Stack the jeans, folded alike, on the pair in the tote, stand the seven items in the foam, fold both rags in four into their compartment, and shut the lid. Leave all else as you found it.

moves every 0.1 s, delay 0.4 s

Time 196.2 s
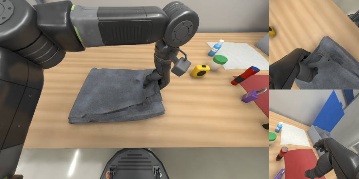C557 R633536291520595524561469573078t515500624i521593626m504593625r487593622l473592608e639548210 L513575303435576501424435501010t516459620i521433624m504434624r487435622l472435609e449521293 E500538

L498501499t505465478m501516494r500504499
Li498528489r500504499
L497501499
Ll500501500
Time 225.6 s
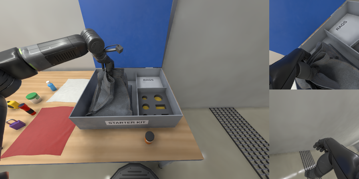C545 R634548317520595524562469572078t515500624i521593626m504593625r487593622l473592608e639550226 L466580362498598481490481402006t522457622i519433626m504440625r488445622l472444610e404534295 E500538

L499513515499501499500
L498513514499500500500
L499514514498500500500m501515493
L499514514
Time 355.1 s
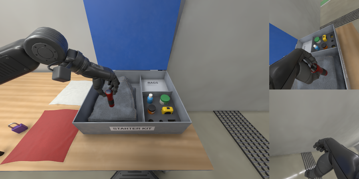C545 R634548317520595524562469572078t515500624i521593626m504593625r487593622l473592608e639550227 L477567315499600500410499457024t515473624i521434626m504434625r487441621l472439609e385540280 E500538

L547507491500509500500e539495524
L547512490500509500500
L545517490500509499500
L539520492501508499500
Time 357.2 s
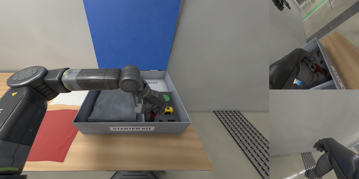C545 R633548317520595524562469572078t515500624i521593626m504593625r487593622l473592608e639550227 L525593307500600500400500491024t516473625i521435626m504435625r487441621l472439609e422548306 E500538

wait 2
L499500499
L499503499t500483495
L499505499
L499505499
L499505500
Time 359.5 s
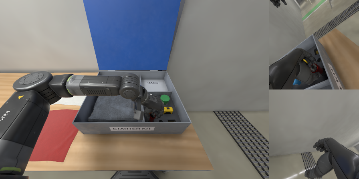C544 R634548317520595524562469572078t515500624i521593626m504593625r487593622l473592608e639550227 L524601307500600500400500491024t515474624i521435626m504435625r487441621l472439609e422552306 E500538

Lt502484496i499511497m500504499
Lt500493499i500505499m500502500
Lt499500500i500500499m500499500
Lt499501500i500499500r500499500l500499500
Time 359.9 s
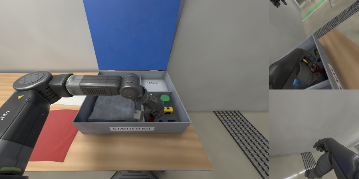C545 R634548317520595524562469572078t515500624i521593626m504593625r487593622l473592608e639550227 L524600307500600500400500491024t515474624i521435626m504435625r487441621l472439609e422552306 E500538

Lt500501500i500498500m500498500r500498500l500498500
Lt500502500i500498500m500498500r500497500l500497500
Lt500504500i500496500m500496500r500495500l500495500
Lt500508500i500491500m500491500r500489500l499485500
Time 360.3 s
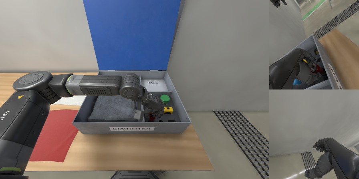C545 R633548317520595524562469572078t515500624i521593626m504593625r487593622l473592608e639550227 L524600307500600500400500491025t515475625i521435626m504435625r487441621l472439609e422552306 E500538

Lt500506500r500488500l500487500
Lr500488500l500489500
hold
hold
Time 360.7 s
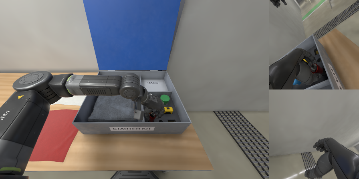C545 R633548317520595524562469572078t515500624i521593626m504593625r487593622l473592608e639550227 L524600307500600500400500491032t515478625i521431626m504431625r487437621l472435609e422552306 E500538

hold
hold
hold
hold
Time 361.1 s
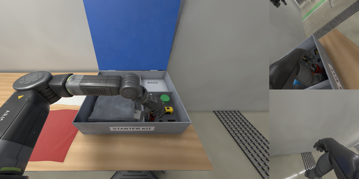C545 R633548317520595524562469572078t515500624i521593626m504593625r487593622l473592608e639550227 L524600307500600500400500491044t514483625i521424626m504424625r487424621l472421609e422552306 E500538

L499492500m500499500r500499500l500499500
L499484500
L497475500500498500500
L493471500500496500500
L480469502500492500500
L467472503499489500500
L459481504499486500500e464485483
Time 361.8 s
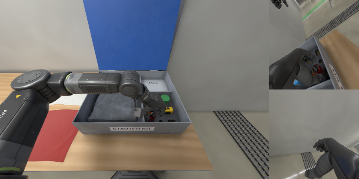C545 R633548317520595524562469572078t515500624i521593626m504593625r487593622l473592608e639550227 L524596307500600500400500491045t514483625i521424626m504423625r487423621l472421609e422551306 E500538

L458491503499485501500
L457496503500484501500
L456498502499484501500
L454499502499484501500
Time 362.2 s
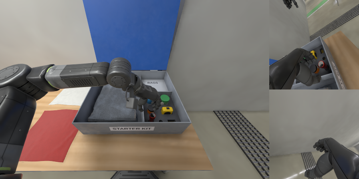C545 R633548317520595524562469572078t515500624i521593626m504593625r487593622l473592608e639550227 L515585308500600500402500478045t514483625i521424626m504423625r487422621l472421609e415545303 E500538

L452499501499484502500
L451498500499484502500
L450498500499484502500e464498464
L450499500500484501500
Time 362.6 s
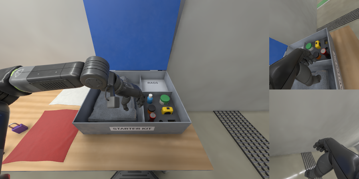C544 R634548317520595524562469572078t515500624i521593626m504593625r487593622l473592608e639550227 L498584310499600499410499457045t514483625i521424626m504423625r487422621l472421609e400542294 E500538

L451499500500484501500
L451499499499484501500
L450499499499484502500
L451499499499484501500
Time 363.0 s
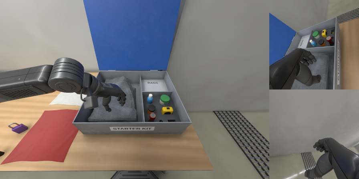C544 R634548317520595524562469572078t515500624i521593626m504593625r487593622l473592608e639550227 L478583310498600497422497437045t514483625i521424626m504423625r487422621l472421609e385543281 E500538

L454499500499484501500
L454500500498484501500
L454500500498484501500
L455501499498484501500
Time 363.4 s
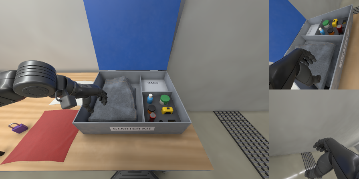C544 R634548317520595524562469572078t515500624i521593626m504593625r487593622l473592608e639550227 L458583310497600496439495421045t514483625i521424626m504423625r487422621l472421609e373545264 E500538

L455501498498484501500
L454502498498484501500
L454502498498484500500
L454502498498484500500
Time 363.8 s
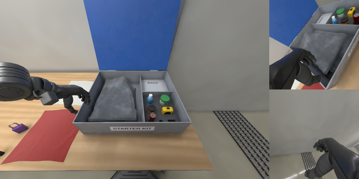C544 R634548317520595524562469572078t515500624i521593626m504593625r487593622l473592608e639550227 L440583309498600494458493410045t514483625i521424626m504423625r487422621l472421609e367549249 E500538

L455502498499484501500
L456502498499484501500
L456503497498484501500e500506479
L455503497498484501500e500507481
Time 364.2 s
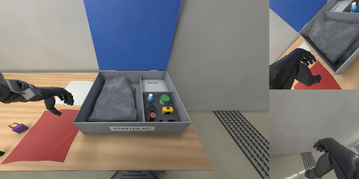C544 R634548317520595524562469572078t515500624i521593626m504593625r487593622l473592608e639550227 L423584308499600491477491403045t514483625i521424626m504423625r487422621l472421609e364552235 E500538

L455504498498484501500e500506483
L455503498499484500500e502504485
L454504497498484500500
L453505497498484500500
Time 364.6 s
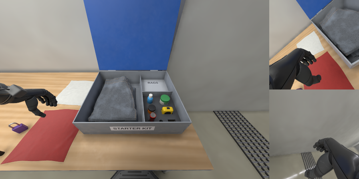C544 R634548317520595524562469572078t515500624i521593626m504593625r487593622l473592608e639550227 L405585307501599489500489401045t514483625i521424626m504423625r487422621l472421609e364554224 E500538

L452505498498484500500
L450507498498484500500
L450509498497484499500
L451512497497484499500e499503499
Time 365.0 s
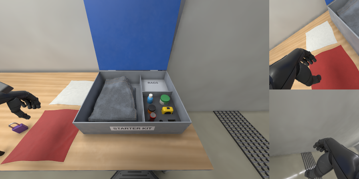C544 R634548317520595524562469572078t515500624i521593626m504593625r487593622l473592608e640550227 L384587306504599487525486404045t514483625i521424626m504423625r487422621l472421609e365556217 E500538

L452514497498484500500
L458516498498485500500
L463518498498486500500
L472522499499489500500
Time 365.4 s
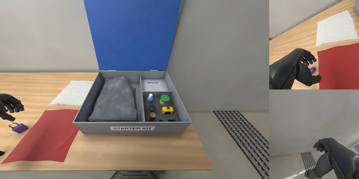C544 R634548317520595524562469572078t515500624i521593626m504593625r487593622l473592608e640550227 L364590304509598485546482413045t514483625i521424626m504423625r487422621l472421609e365556214 E500538

L480524500500492500500
L487521500500495500500
L493515500500496500500
L497508501
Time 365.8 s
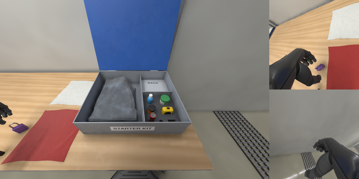C544 R634548317520595524562469572078t515500624i521593626m504593625r487593622l473592608e640550227 L348597303514598484562479425045t514483625i521424626m504423625r487422621l472421609e365556215 E500538

hold
hold
hold
hold
